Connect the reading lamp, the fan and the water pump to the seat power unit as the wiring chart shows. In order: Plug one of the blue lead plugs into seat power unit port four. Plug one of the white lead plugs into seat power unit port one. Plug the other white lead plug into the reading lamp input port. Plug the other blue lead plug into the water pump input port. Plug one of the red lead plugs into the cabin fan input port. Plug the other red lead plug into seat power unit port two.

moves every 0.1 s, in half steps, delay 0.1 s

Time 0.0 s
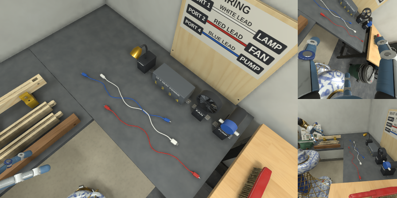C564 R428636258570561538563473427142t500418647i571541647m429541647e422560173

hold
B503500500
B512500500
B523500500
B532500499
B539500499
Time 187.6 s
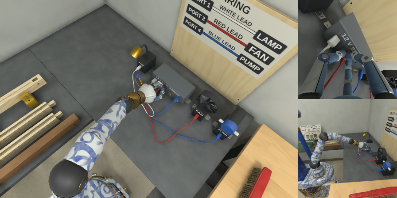C564 R524694362566545560575456450003t500487646i501501641m490509647e451633257

hold
Rt500516492i492496494m517484487
Rt500515492
Rt500512494i494497496m513489491
Rt500504498i498499498m505496497
R502502499t500499500i501500500m499500500
Rt500499500i501501500m499500500
Rt500498500i502501501m498500500
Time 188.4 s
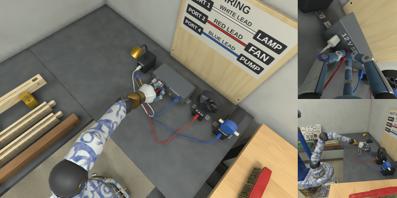C564 R524694362566545560575456450006t500485647i502502641m489511647e451633257

Rt500498500i503502501m498501500
Rt500495500i507504502m494502500
Rt500489500i514508504m491503500
Ri514508504m492502500
Rt500495500i512506504
hold
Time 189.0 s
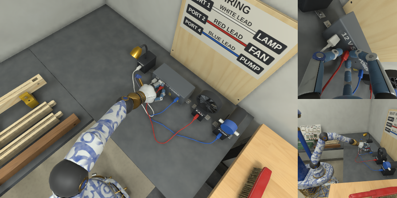C564 R524694362566545560575456450029t500474647i516510645m480513647e451633257

Ri504502501m499500500
Ri504502501
R496498497i505502501
R493496492m500499500
R483490482i504502501
R472482470i500500501
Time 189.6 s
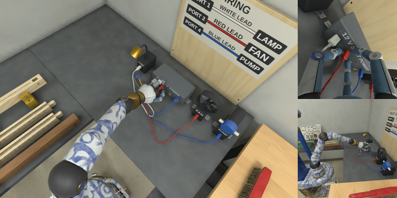C564 R523694361566545560575456450035t500475647i522513647m479513647e450632255

R459466459i499500500
R451456452
R449448448
R452446451
R466460464
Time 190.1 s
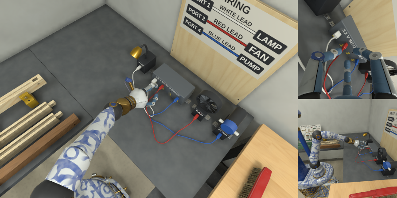C564 R512683349566544561575456450034t500475647i522513647m479512647e444624239

R480478481
R492492493
hold
hold
hold
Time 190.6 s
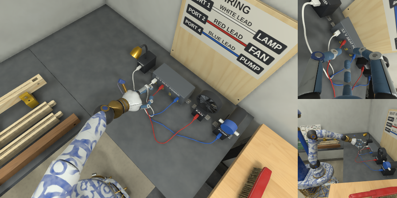C564 R508679346566545560575456450034t500475647i522513647m479512647e443623235

R505502504t500502499i498498499m503498499
R509506509t500507498i492495497m509495497
R520516516t500503499i497498499m503498499
R528526526t500506498i492496497m508496497
R534530532498498501500t500498501i503502501m496502501
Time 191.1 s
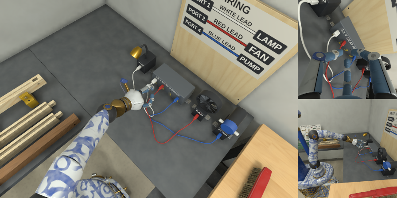C564 R512682349566545560575456450022t500479645i517510645m484509645e445625240

R535530533i503502502
R536530533
R535532533500498500500
R530528529
R527524524
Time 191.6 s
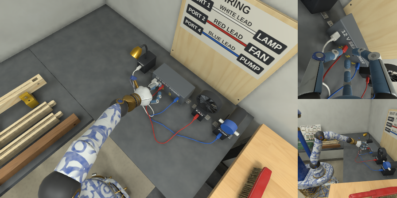C564 R521690357565546560576456452029t500477646i519511647m481511646e449630251

R520522519
R514520513
R507514508
R505506504
hold
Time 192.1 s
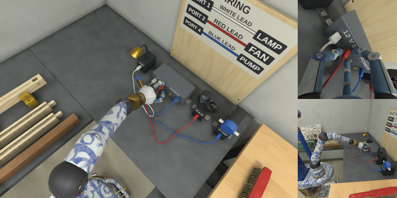C564 R524695361565546560576456452029t500477646i519511647m480511646e451633256

R500500500
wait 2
Rt500502500i497498500m501499500
Rt500508500i493496500m506497500
Rt500511500i491495500m510495500
Rt500504498i494497497m505497498
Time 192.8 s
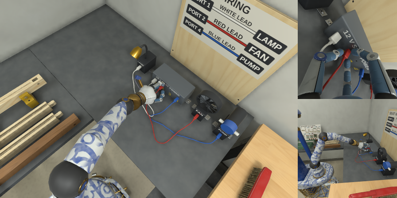C564 R524695361565546561576456452018t500483647i514508647m485509646e451633256

Rt500512493i484491489m515491490
Rt500520487i476486480m524486481
Ri479488484
Rt500522486i478487482m523484481
Rt500524484i475485479m525482478
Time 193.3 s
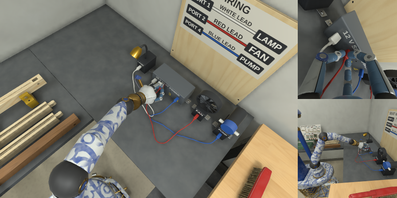C564 R524695361565546561576456452008t500486645i507505642m490508643e451633256

Rt500527482i473483475m528480474
Rt500526482
hold
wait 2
R502504499m527479475
R504506503
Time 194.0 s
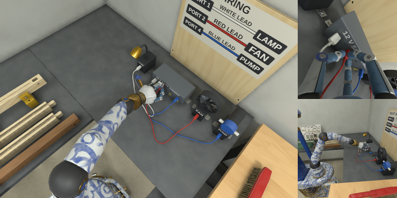C564 R524694361565545561576456452007t500486644i507505642m491508643e451633256

R507508505
R509510509
R512512509
R512512509
Ri476484478m527478474
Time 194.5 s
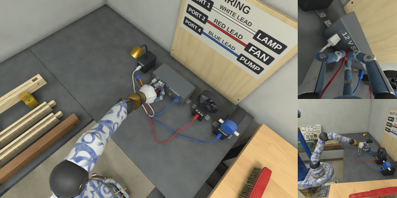C564 R524694362565545561576456452006t500487644i505504641m490508643e452633257

R507512505i475484477m529481473
R505512502
hold
hold
R501502502500500500500
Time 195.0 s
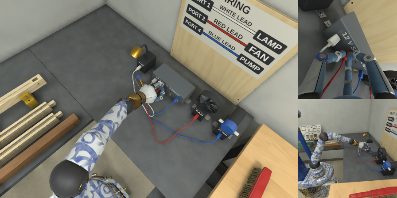C564 R524694362565545561576456452005t500487644i505504641m491509643e452633257

hold
R503502501
hold
R500500500500500500500
hold
hold
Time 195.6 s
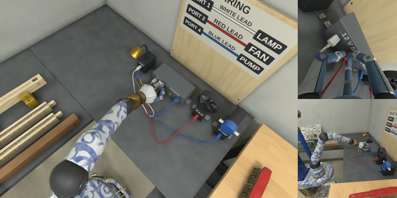C564 R524694362565544561575456451005t500487644i504504641m491509643e451633257

Ri476484476m527479474
Rt500524484i477485477m527481475
R503506501498500501500t500512493i488492490m514489490
R507512501t500499500i500500501m501500500
R508514502496498502500i501500500m499500500
Rt500499500i501501501m499501500
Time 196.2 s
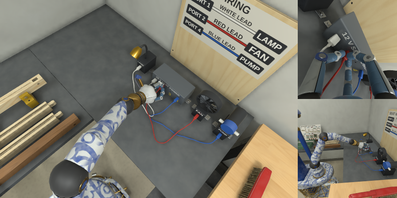C564 R524695362565545561576456452008t500484644i506504641m491510644e452633257

R506508503498500501500t500499500i501501500m498501500
Rt500498500i501501500m497501500
Rt500493501i509505502m492502502
Rt500491501i513507503m492502502
Rt500490502i515508504m492502502
